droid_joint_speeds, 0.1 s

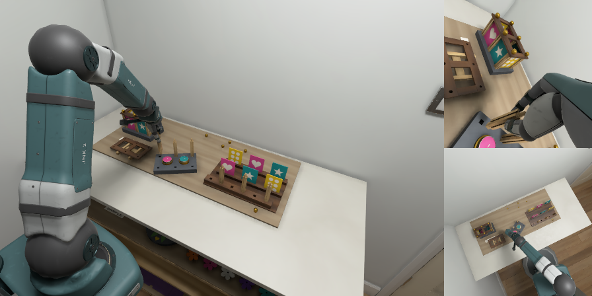R joints -26 25 112 6 -12, 558 248 137, 6 -10 -99, 82 57 -1, 2, tips 15 34 124, 16 58 125, 7 45 63. Torso joints 604. Base. Camera -7 -368 724, 69 39 -62, 52 -85 4

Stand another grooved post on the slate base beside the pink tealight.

[-0.02, 0.12, 0.03, -0.18, -0.03, 0.99, 0.000, 0.000, 0.000, 0.000, 0.000, 0.000, 0.000, 0.000, 0.000, 0.000, 0.000, 0.000, 0.00]
